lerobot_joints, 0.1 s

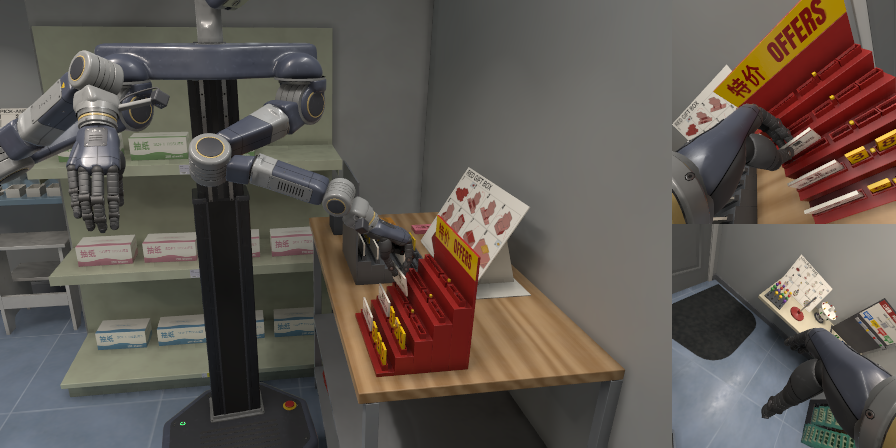R joints 43 81 -59 101 57 -97 44, 532 -193 414, 0 0 -100, 100 0 0, 96, tips 15 -12 123, 21 106 124, 4 106 125, -13 107 122, -28 104 102. L joints -53 69 121 112 -80 -29 30, 353 391 155, 1 16 -99, -11 -98 -16, 1, tips 15 -38 124, 24 -54 125, 6 -53 125, -10 -43 56, -22 -42 50. Torso joints 702. Base. Camera 1415 -48 700, -91 24 -35, 25 97 1
{"right_j1.pos": 43.4, "right_j2.pos": 80.7, "right_j3.pos": -59.1, "right_j4.pos": 101.1, "right_j5.pos": 56.5, "right_j6.pos": -97.0, "right_j7.pos": 43.8, "right_grip.pos": 100, "right_thumb_x.pos": 14.9, "right_thumb_y.pos": -12.0, "right_thumb_z.pos": 123.1, "right_index_x.pos": 21.1, "right_index_y.pos": 105.6, "right_index_z.pos": 124.2, "right_middle_x.pos": 3.9, "right_middle_y.pos": 106.3, "right_middle_z.pos": 125.3, "right_ring_x.pos": -12.6, "right_ring_y.pos": 106.7, "right_ring_z.pos": 121.6, "right_little_x.pos": -28.1, "right_little_y.pos": 104.4, "right_little_z.pos": 102.2, "left_j1.pos": -53.4, "left_j2.pos": 68.8, "left_j3.pos": 120.5, "left_j4.pos": 111.7, "left_j5.pos": -79.7, "left_j6.pos": -28.7, "left_j7.pos": 29.6, "left_grip.pos": 1, "left_thumb_x.pos": 15.4, "left_thumb_y.pos": -37.8, "left_thumb_z.pos": 124.3, "left_index_x.pos": 23.7, "left_index_y.pos": -54.0, "left_index_z.pos": 125.3, "left_middle_x.pos": 6.0, "left_middle_y.pos": -52.7, "left_middle_z.pos": 124.9, "left_ring_x.pos": -10.1, "left_ring_y.pos": -42.6, "left_ring_z.pos": 55.9, "left_little_x.pos": -21.8, "left_little_y.pos": -42.0, "left_little_z.pos": 50.5, "t1.pos": 701.7, "forward.pos": 0.0, "left.pos": 0.0, "turn_left.pos": 0.0}

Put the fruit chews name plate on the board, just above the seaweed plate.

{"right_j1.pos": 43.4, "right_j2.pos": 80.7, "right_j3.pos": -59.1, "right_j4.pos": 101.1, "right_j5.pos": 56.5, "right_j6.pos": -96.9, "right_j7.pos": 43.8, "right_grip.pos": 100, "right_thumb_x.pos": 14.9, "right_thumb_y.pos": -12.0, "right_thumb_z.pos": 123.1, "right_index_x.pos": 21.1, "right_index_y.pos": 105.6, "right_index_z.pos": 124.3, "right_middle_x.pos": 3.9, "right_middle_y.pos": 106.3, "right_middle_z.pos": 125.3, "right_ring_x.pos": -12.6, "right_ring_y.pos": 106.7, "right_ring_z.pos": 121.6, "right_little_x.pos": -28.2, "right_little_y.pos": 104.3, "right_little_z.pos": 102.2, "left_j1.pos": -53.3, "left_j2.pos": 68.4, "left_j3.pos": 120.8, "left_j4.pos": 111.5, "left_j5.pos": -79.2, "left_j6.pos": -28.5, "left_j7.pos": 29.6, "left_grip.pos": 0, "left_thumb_x.pos": 15.5, "left_thumb_y.pos": -48.2, "left_thumb_z.pos": 121.1, "left_index_x.pos": 22.6, "left_index_y.pos": -49.1, "left_index_z.pos": 123.4, "left_middle_x.pos": 5.5, "left_middle_y.pos": -46.2, "left_middle_z.pos": 121.4, "left_ring_x.pos": -10.6, "left_ring_y.pos": -42.1, "left_ring_z.pos": 56.6, "left_little_x.pos": -21.4, "left_little_y.pos": -42.0, "left_little_z.pos": 50.4, "t1.pos": 701.7, "forward.pos": 0.0, "left.pos": 0.1, "turn_left.pos": 0.0}
